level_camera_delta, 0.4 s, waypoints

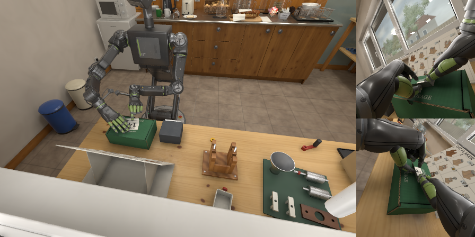R -366 698 641, 11 99 -7, 80 -12 -59, 28, tips 42 106 78, 28 142 99, 7 155 100, -18 145 97, -40 123 85. L -274 646 643, 1 63 -77, -34 73 59, 6, tips 15 -32 124, 16 -62 126, 6 -44 74, -10 -40 67, -22 -39 59. Base. Camera 756, -1 71 70, 100 2 0

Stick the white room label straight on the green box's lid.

R498508502503501504496t511499497i499502497m499491509r500500500l500499500 L500506494500500500494t500498500i501507500m500500500r500500500l500500500 B500500500
